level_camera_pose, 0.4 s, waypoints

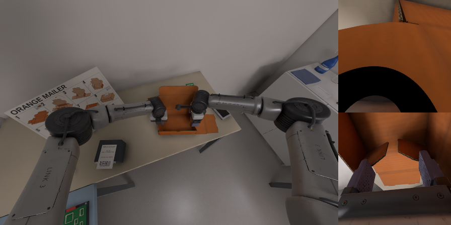R 146 598 308, -1 100 -1, -4 1 100, 79. L -56 642 305, 2 100 0, 100 -2 2, 21. Base. Head -9 60. Camera 679, 0 87 50, 100 0 0
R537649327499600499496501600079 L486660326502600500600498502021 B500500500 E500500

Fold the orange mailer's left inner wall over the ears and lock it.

R537653326500600499495501600080 L485660326500600500600500502009
